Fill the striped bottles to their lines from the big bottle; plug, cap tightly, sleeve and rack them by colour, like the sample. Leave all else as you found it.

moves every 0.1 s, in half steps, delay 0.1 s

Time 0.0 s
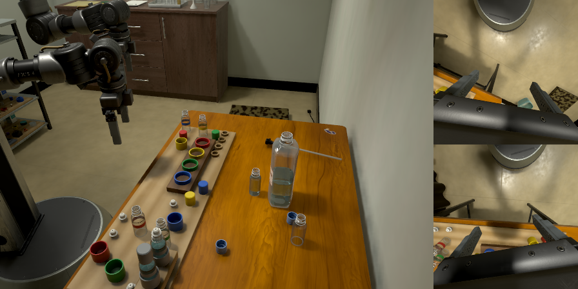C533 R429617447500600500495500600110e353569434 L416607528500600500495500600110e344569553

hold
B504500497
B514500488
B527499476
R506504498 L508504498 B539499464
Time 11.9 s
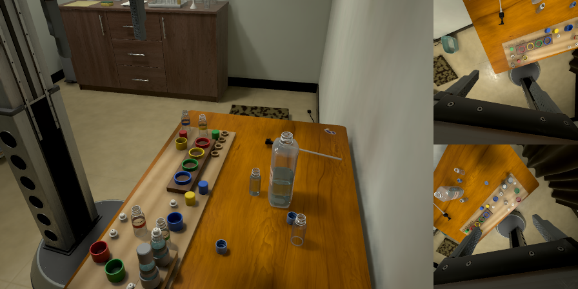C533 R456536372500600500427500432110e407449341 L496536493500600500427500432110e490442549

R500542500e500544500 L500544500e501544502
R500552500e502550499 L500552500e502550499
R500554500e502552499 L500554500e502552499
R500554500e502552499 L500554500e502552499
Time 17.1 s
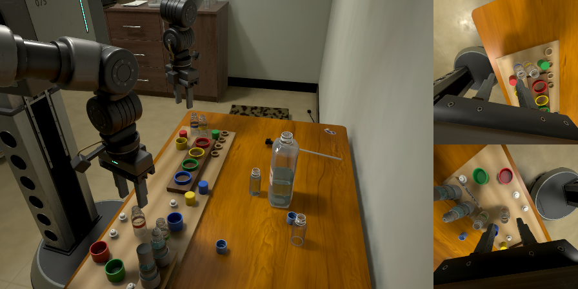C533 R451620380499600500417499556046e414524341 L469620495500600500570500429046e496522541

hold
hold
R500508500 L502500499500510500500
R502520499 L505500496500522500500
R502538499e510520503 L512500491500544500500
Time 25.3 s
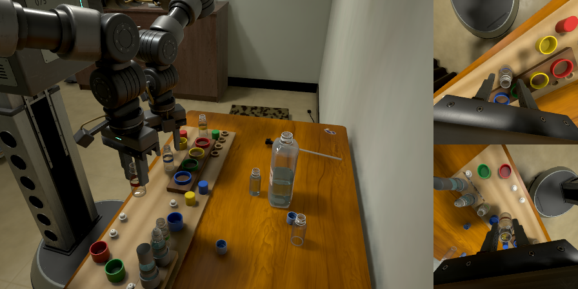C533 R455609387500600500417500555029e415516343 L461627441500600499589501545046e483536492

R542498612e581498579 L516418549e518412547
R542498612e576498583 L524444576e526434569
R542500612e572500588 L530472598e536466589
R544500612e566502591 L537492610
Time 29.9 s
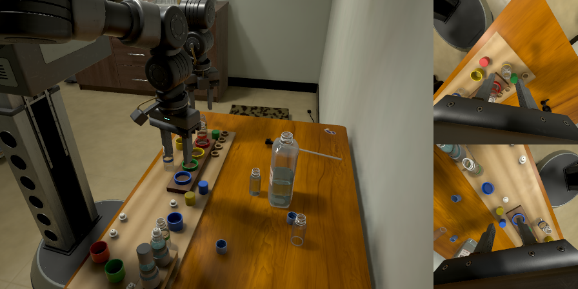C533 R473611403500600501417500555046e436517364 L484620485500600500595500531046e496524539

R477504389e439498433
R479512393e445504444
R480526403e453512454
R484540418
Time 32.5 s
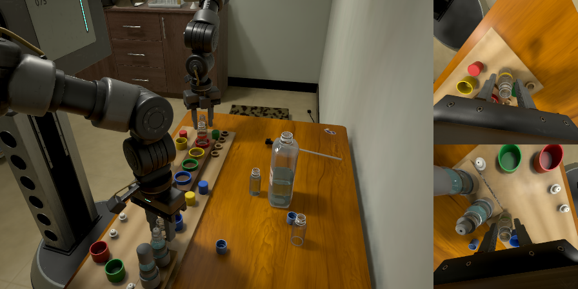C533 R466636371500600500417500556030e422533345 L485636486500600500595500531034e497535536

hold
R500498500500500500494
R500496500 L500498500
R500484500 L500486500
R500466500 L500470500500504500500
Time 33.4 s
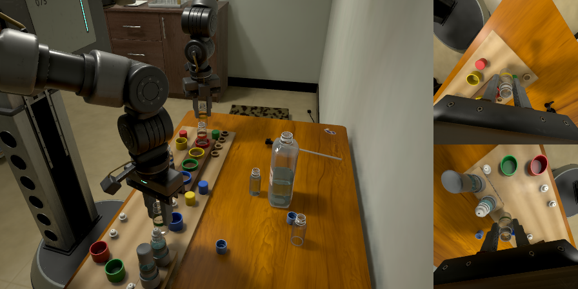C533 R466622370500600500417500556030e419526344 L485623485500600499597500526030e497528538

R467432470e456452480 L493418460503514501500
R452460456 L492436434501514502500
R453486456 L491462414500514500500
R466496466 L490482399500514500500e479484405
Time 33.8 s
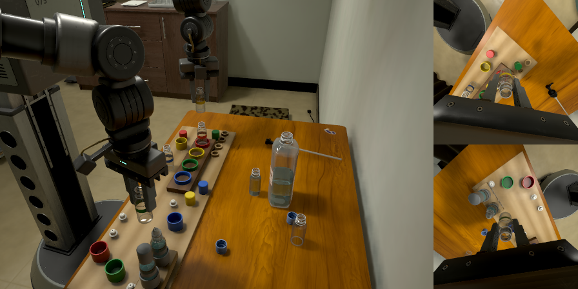C533 R459609364500600500417500556030e410516340 L484608476500600500599500516030e494515533

R483500483 L489502397500514500500
R494500496 L491518403500514500500
L491544424499516498500
L495566446497514499500
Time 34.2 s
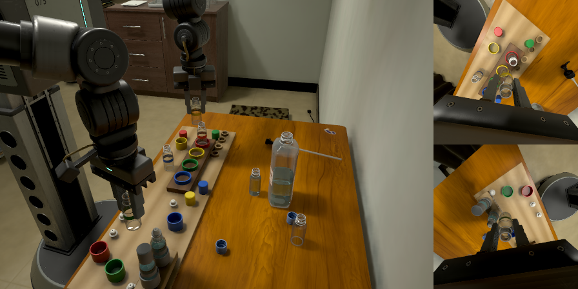C533 R456609361500600500417500556030e405516337 L482609456499600501600501506030e490515513

L498584471497512499500
L500588489498510501500
L500576500500508500500e502550489
L499558503e498536488
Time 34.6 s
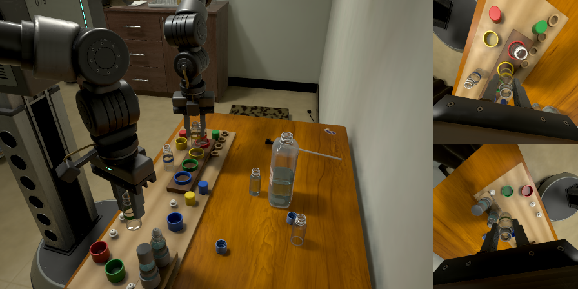C533 R456609361500600500417500556030e405516337 L481625450499600500600501498030e489526504

L498534501
L498520501
hold
hold
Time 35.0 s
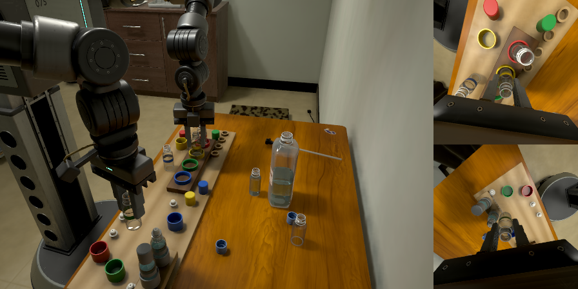C533 R456609361500600500417500555030e405517337 L481631450500600500600500497030e489532503

L501502502
hold
hold
R500494513500502500500 L500502500500500500516
R500488530500506500500
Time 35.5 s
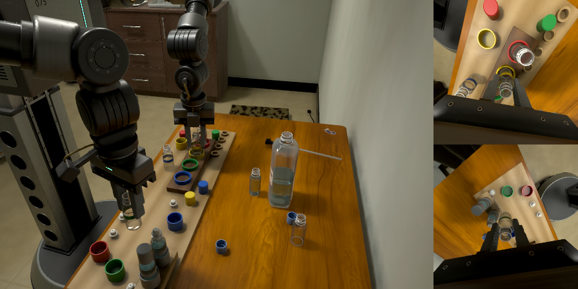C533 R456609361500600500417500556030e405517337 L481632451500600500600500497030e489532503

R502486557500510500500
R502488580500512500500e540486526
R501492600500514500500e551486534
R501498611500516500500e561490543 L501496502
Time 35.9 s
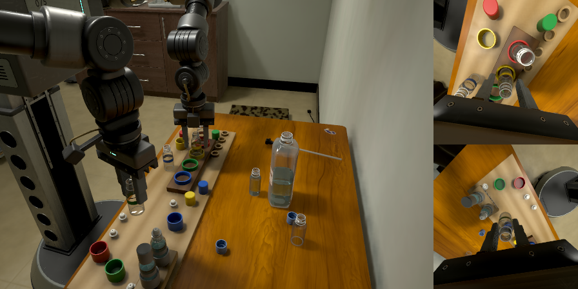C533 R456607369500600500420500560030e409515340 L481632450500600500600500497046e489532503

R502508613501516502500 L501486502
R502516608501516502500 L500468500
R502534602502518499500 L500442500
R502550596502518499500 L502420499500500500540
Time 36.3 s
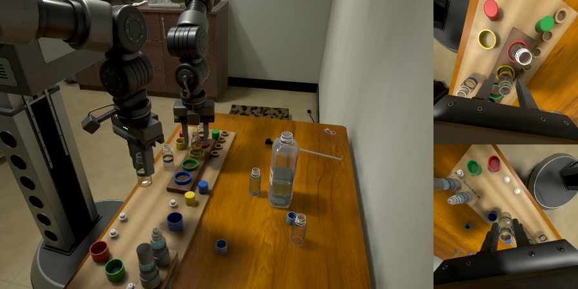C533 R456608393500600500427500569030e422514349 L481629451500600500600500497046e489530503

R502564591502516499500e568544562 L509406496493500498540
R501570587500516500500 L520408490487498499540
R502572585500516500500 L538426481474496499536
R501570583500516500500 L558446472463496497500
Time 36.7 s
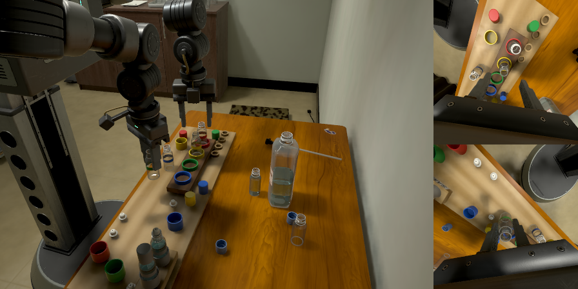C533 R457620411500600500436500577030e436523362 L483612450501600496600499497068e489519509

R503564565500514500500 L573470466456496495500e525508584
R501556547500510500500 L581484461452494497500
R501540525502506499500 L585492459450494497500
R499524509 L587498459450494497500
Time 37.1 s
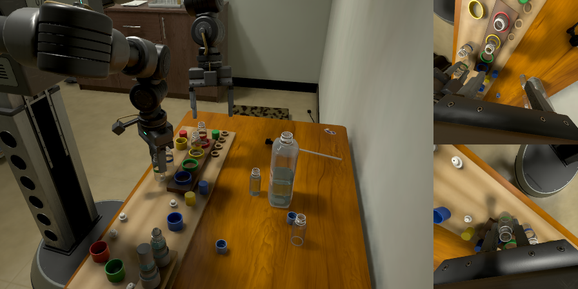C533 R457633425499600500444500583030e445535373 L496604443503595468600497501086e494519524

R500510500 L583508460449496496500
Re500504500 L580520463447496496500e511588562
L575534467448494498500
L572544469448494498500
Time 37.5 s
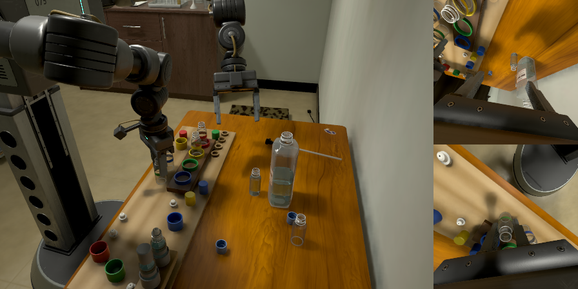C533 R457636426500600501445499583030e445538374 L512605435506578438600496505090e497534537

L567552468448496498500
L566552471448496498500
L563550474452496499500
L554546478459496498500
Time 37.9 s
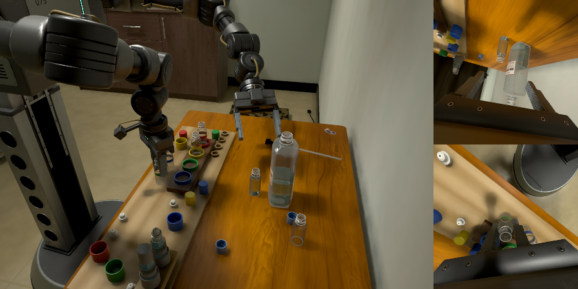C533 R457636426500600501445499583030e445538374 L527614429509553415600499509090e495556542

L537538484470498499500
L520528490480498499500
L506516493
L499508498
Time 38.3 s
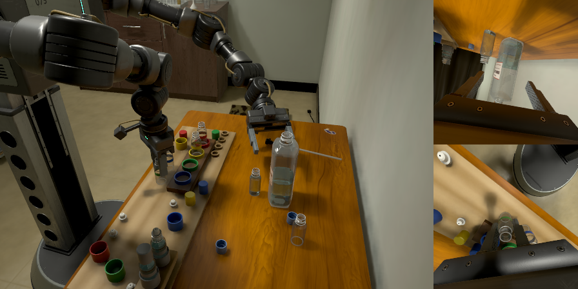C533 R457636426500600501445499583030e445538374 L535621426510533406599500511090e491572537

hold
hold
hold
R500500500500500500516 L501500491
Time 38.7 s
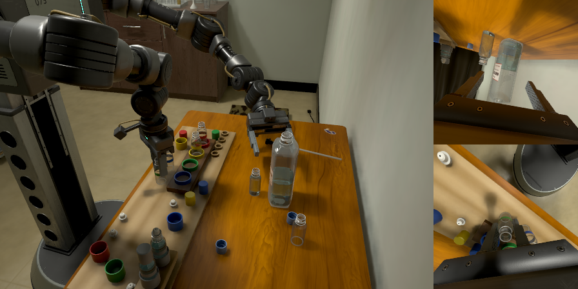C533 R457636426500600501445499583030e445538374 L535622426511532406599500511090e490573537

L500500478
L502498459
L503500445500498500500
L505498434
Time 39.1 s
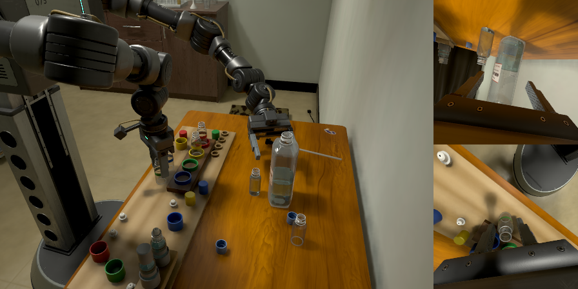C533 R457636426500600501445499583046e445538374 L536622420511532406599500511090e489573532

R500498500 L506500431
R500486500 L506498438
R500468500 L506500447
R498440501e497446497 L506500466
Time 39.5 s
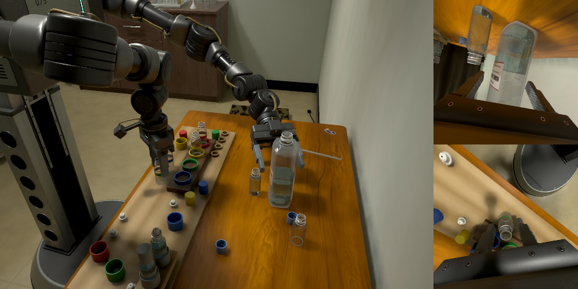C533 R457634426500600501445499583046e445537374 L537622407511532406599500512090e486574516

R501418504501500497540 L503500480500500500462
R505412509506498493540
R509424518512496487540
R516442526522492479540 L500500500
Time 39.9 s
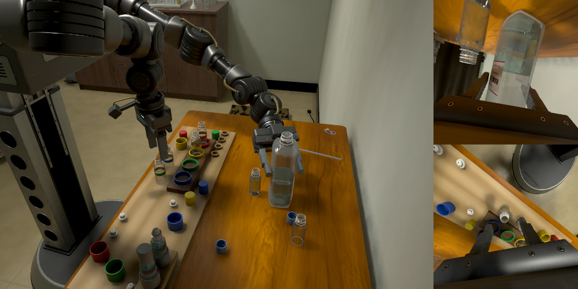C533 R458619427503600503444499583064e444525372 L537622404511532406599500512066e482574507

R522458537532490471539
R527474543534488466500
R528482547535488463500
R529490549535488461500
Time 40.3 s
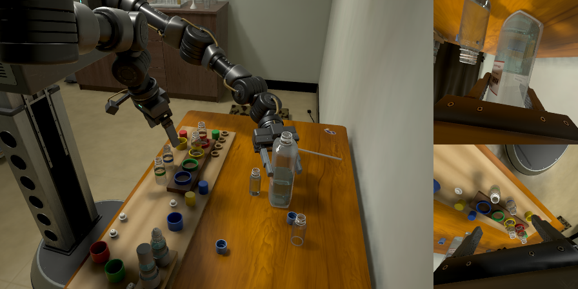C533 R462611435522594524437495578110e437525363 L537622404511532406599500512062e482574507

R530492551535488461500e461576448
R530496551534488459500e457590454
R528500547532490460500
R526508540529492463500 L500494500504502494500
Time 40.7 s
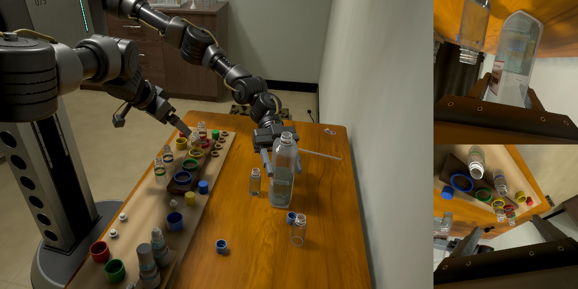C533 R468610445542577547430495571110e430539353 L537622404511532406599500512062e483574508

R521516533526494467500 L500488500510504488500
R515518522518496474500 L500478504518508478500
R507516512511498483500 L493470511525514469500
R501510508505498492500 L487464522533524458500e538410526
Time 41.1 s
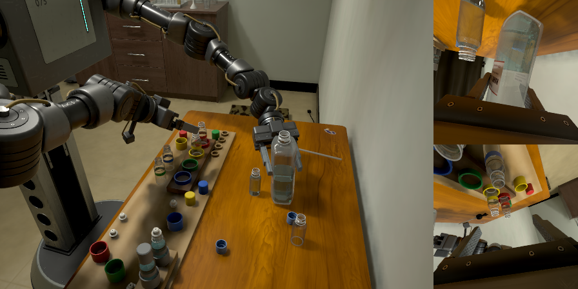C533 R472612451554560559426500568110e420560348 L537620404511539408599489508062e485570510

L478466534541532450500
L471472547548538446500
L464482558552544444500
L458492569553552448500
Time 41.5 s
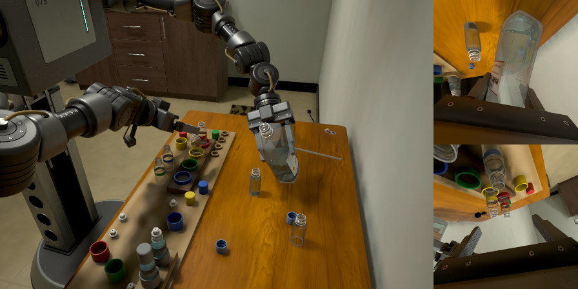C533 R472613451555557561426500567110e418565347 L533614411510561421588458478062e492551515

L456498576553556452500
L454504577552560457500e495416493
L452504578551566459500e492430490
L450504577551570466500e490446485
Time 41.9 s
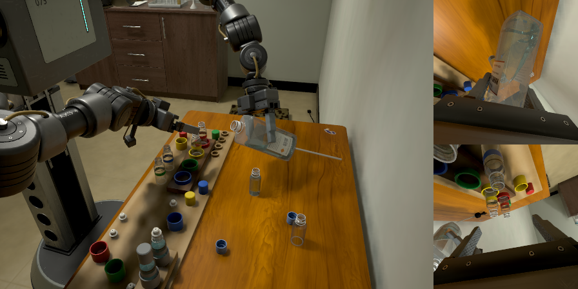C533 R472613451555557561426500567110e417565347 L524615426507583444554450432062e493530516

L450502578551572472500e487450483
L450502577549572477500e487464477
R500500500 L452502576547574482500e483462472
L455502568543568488500e484474470
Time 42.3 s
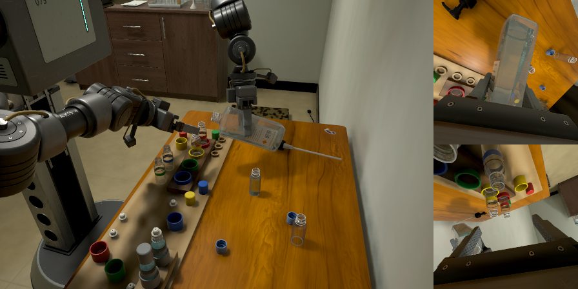C533 R472614451555557561426500567110e417565347 L515615442503596473505473404059e491520514

L462504559535560491500
L470508545527548492504e491490482
L478510534518536491500e496498489
L488512519509520490500e501508497
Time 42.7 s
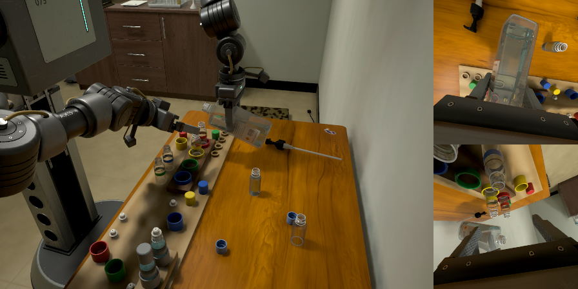C533 R472613451555557561426500567110e418565347 L508617453504600494466496406059e489516509

L495516508501510487500e503508501
L501516502497504486500e503508503
L502516499494502485500e504508505
L502512499493500488500e505508507
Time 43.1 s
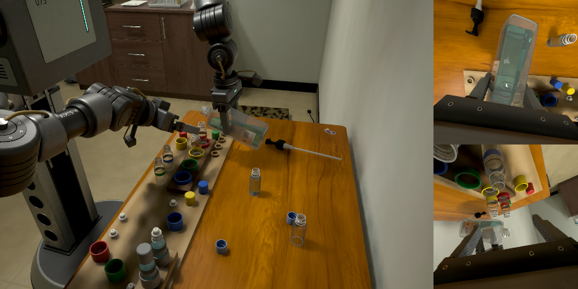C533 R472614451555557561426500567110e418565347 L507620455511599496459501409059e489517509

L499510498495500491500e503502507
L500506500496500495500
L499502498499500496500
L500500500499500496500
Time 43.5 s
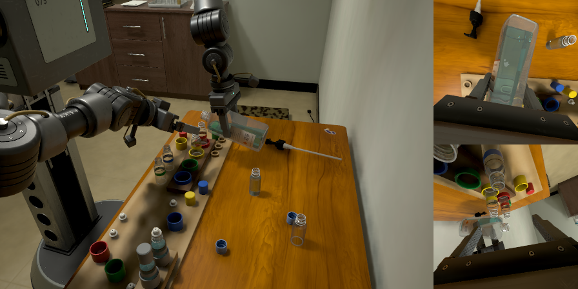C533 R472614451555557561426500567110e418565347 L508623455517598492459500409059e490518510

L500498500
hold
hold
hold
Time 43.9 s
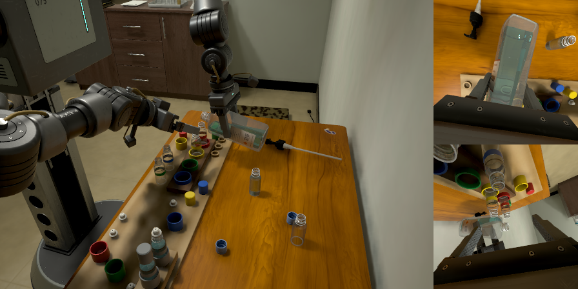C533 R472614451555557561426500567110e418565347 L508623455518598492459500409059e490518511

hold
hold
hold
hold
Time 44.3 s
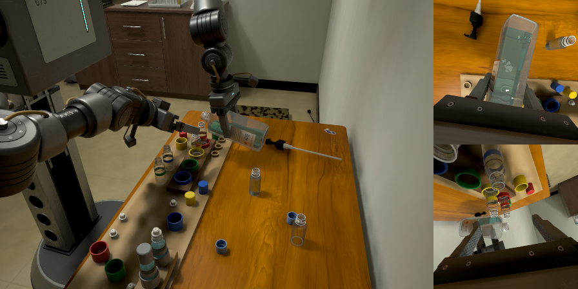C533 R472614451555557561426500567110e418565347 L508623455518598492459500409059e490518511

hold
hold
hold
hold
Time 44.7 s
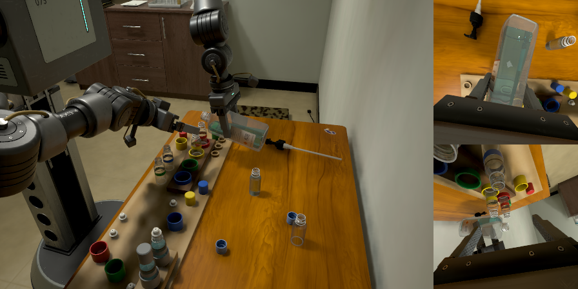C533 R472614451555557561426500567110e418565347 L508623455518598492459500409059e490518511

hold
hold
hold
hold
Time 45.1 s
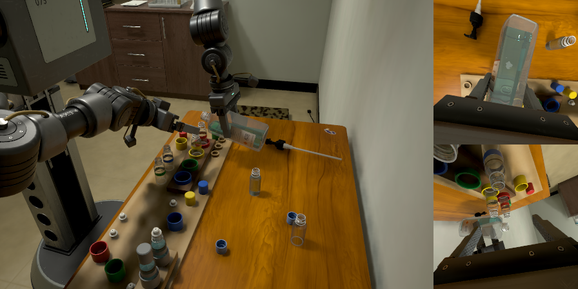C533 R472614451555557561426500567110e418565347 L508623455518598492459500409059e490518511

hold
hold
L498502501499500496500
L498506501498500494500
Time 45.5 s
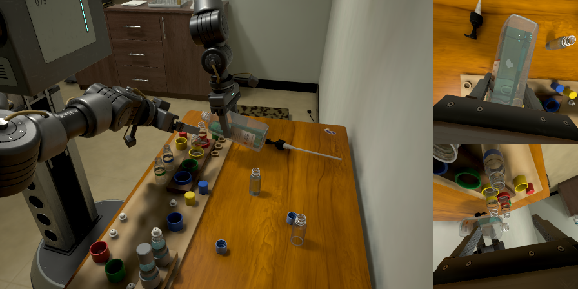C533 R472614451555557561426500567110e418565347 L508623455518598492459500409059e490518511

L498506501497500493500
L500502500498498494500e505512509
L500498500498500494500e507514512
L500498500496500495500e507512512
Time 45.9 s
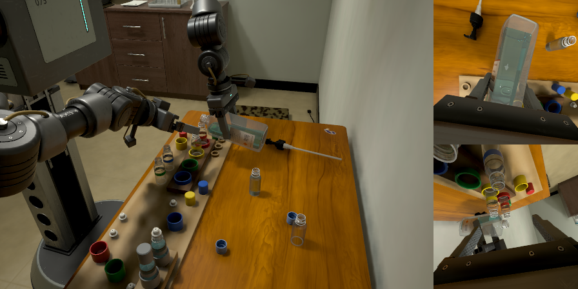C533 R472613451555557561426500567110e418565347 L508624455522597490460500409059e490520511

hold
L500498500499500496500
hold
L500496500
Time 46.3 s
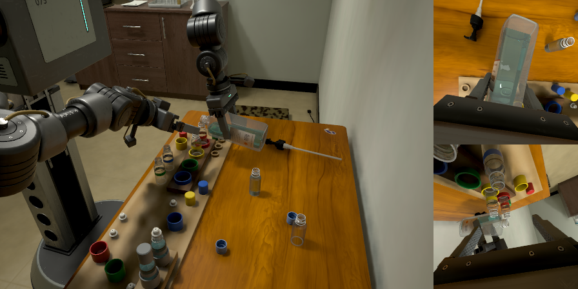C533 R472614451555557561426500567110e418565347 L508624455525596489459500409059e491521513

L500496500499500498500
hold
hold
hold
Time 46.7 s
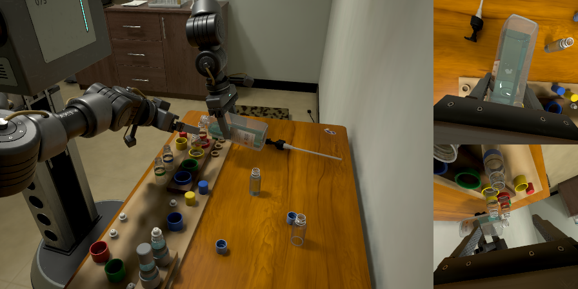C533 R472614451555557561426500567110e417565347 L508624455526596489459500409059e491521513

hold
hold
hold
hold
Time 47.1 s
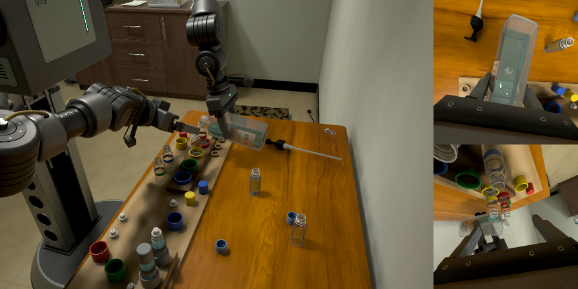C533 R472614451555557561426500567110e417565347 L508624455526596489459500409059e491521513

hold
hold
L500496500499500498500
hold
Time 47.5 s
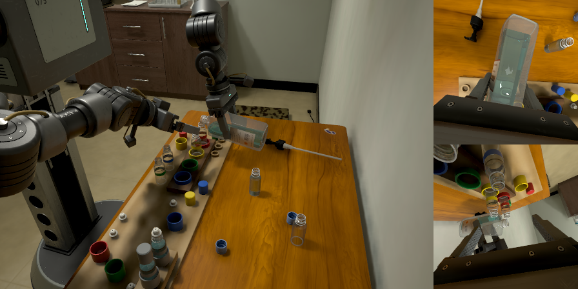C533 R472614451555557561426500567110e418565347 L508624455526596489459500409059e491521513

hold
L498496501499500498500
hold
hold
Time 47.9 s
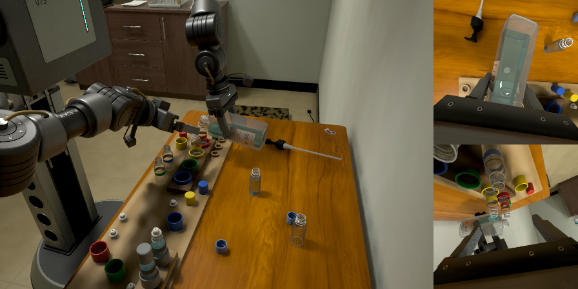C533 R472614451555557561426500567110e418565347 L508623455527596488459500409059e491521513

L500498500
hold
hold
hold
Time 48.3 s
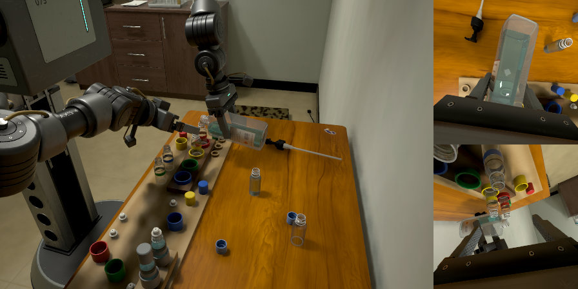C533 R472614451555557561426500567110e417565347 L508623455527596488459500409059e491521513

hold
hold
hold
hold
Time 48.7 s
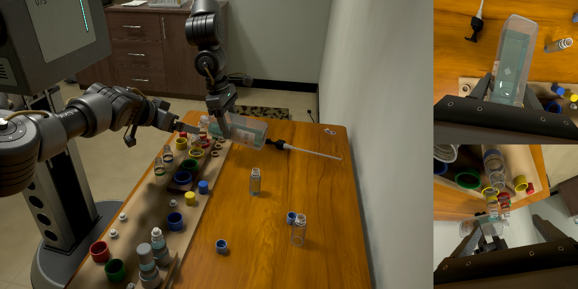C533 R472614451555557561426500567110e418565347 L508623455527596488459500409059e491521513

hold
L500496500499500498500
hold
hold
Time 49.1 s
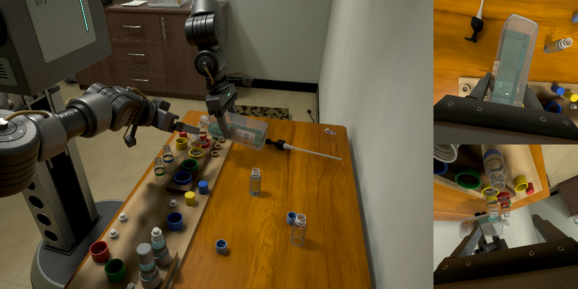C533 R472614451555557561426500567110e418565347 L508623455527596488459500409059e491521513

L500496500499500498500
hold
hold
hold
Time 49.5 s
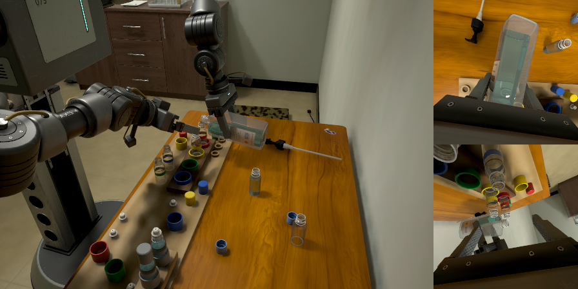C533 R472614451555557561426500567110e418565347 L508623455528595488459500409059e491521513

hold
hold
hold
hold
